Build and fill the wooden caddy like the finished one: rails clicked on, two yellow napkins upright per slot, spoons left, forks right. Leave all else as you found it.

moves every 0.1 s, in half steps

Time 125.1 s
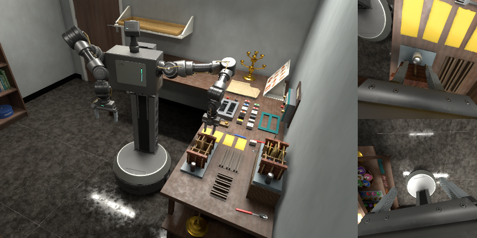C536 R402712529500600500402500522110e365601561 L565737543500600500591500459046e587642593

L501368501e473386526
L500368500e461376523
L499366499e450374526
L497364500e447388531
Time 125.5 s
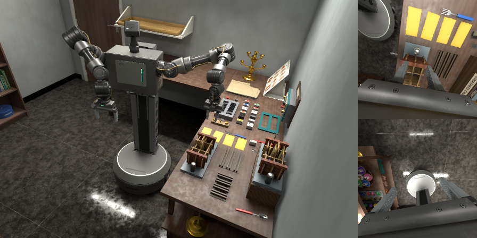C536 R402713529500600500402500522110e365601561 L565710543500600500591500459046e580619599

L499370501
L500378500
L501400501
L501428499
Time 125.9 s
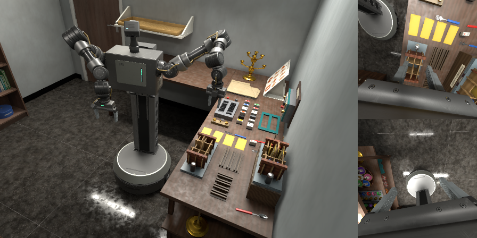C536 R402712529500600500402500522110e365601561 L564686543500600500591500459046e571603604

L500458500
L500482500
hold
hold
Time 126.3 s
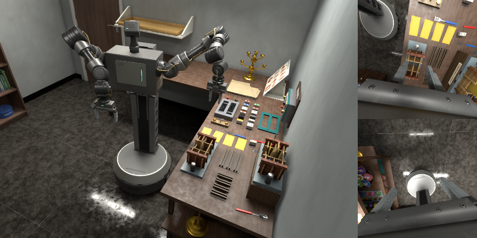C536 R402713529500600500402500522110e365601561 L564680543500600500591500459046e568599605

hold
B501500501
B508500505
B521500513
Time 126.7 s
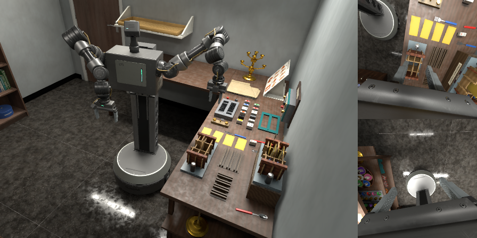C536 R402712528500600500402500522110e365601560 L565680543500600500591500459046e568600605

B537501523
L500504492 B550501531
R500506489 B559502535
B562502537
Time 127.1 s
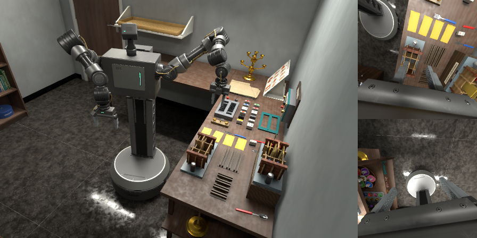C536 R407713507500600500401500514110e368601537 L568680535500600500594500466046e567600597

B561502537
B555502533
B545501527
R500498503 B531501519
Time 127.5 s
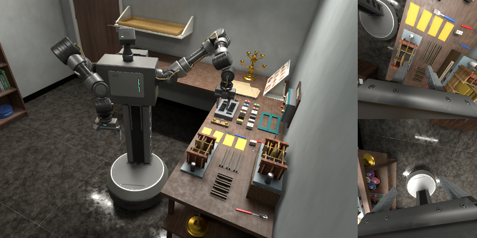C536 R416713482500600500400500504110e374601508 L574680526500600500597500476046e566600588

L498498504 B516500508
hold
L497496508
hold
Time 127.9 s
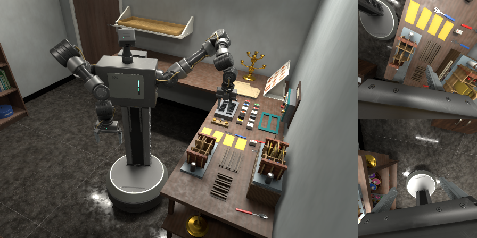C536 R418713478500600500400500503110e375601503 L575680524500600500597500477046e566600586

hold
hold
hold
hold
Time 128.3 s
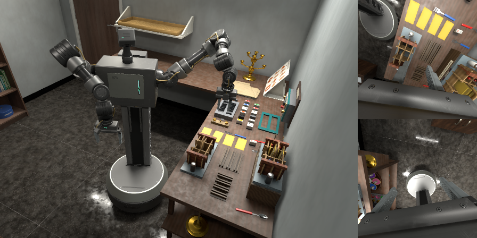C536 R418713478500600500400500503110e375601504 L575681523500600500597500477046e566600585

hold
R499502501 L499500501
R500510500e500510500 L499510499e500510500
R500524500e500524500 L500524497e500524500
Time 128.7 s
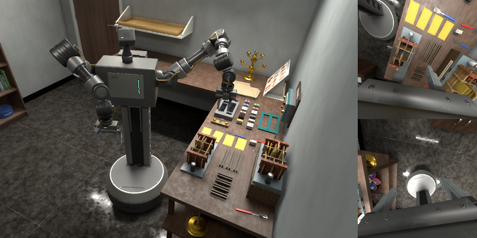C536 R418713479500600500400500503110e375601503 L574681524500600500597500477046e566600585

R500538500e500538500 L500538500e500538500
R500548500e501546499 L501548501e503546500
R500556500e503552494 L499556501e506552500
R500550500e502548496 L500550500e503548500
